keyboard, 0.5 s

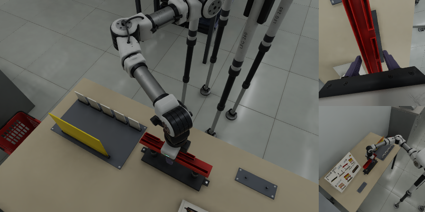R 30 720 267, 0 100 -1, 48 1 87, 62. Base. Camera 869, -3 84 54, 100 3 0

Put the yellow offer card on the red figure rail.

> r52
